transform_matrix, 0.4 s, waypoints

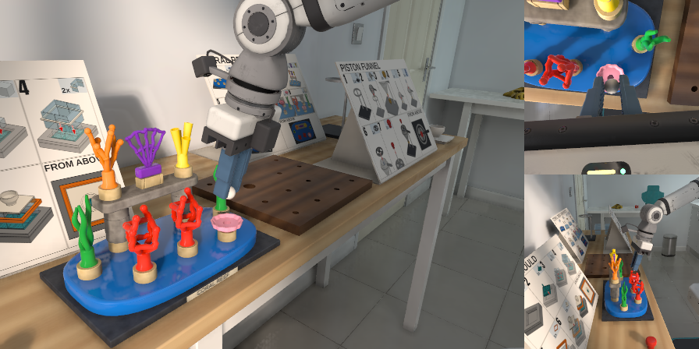R 517 134 961, 26 4 -96, 17 -98 0, 19. Base. Camera 164 491 1161, 60 -73 -34, -77 -64 4
matrix: 0.950 0.173 0.261 0.517 0.167 -0.985 0.044 0.134 0.265 0.002 -0.964 0.961; gripper: 0.019
base: 0.000 0.000 0.000

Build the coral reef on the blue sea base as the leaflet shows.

matrix: 0.949 0.174 0.262 0.517 0.167 -0.985 0.049 0.137 0.267 -0.003 -0.964 0.941; gripper: 0.016
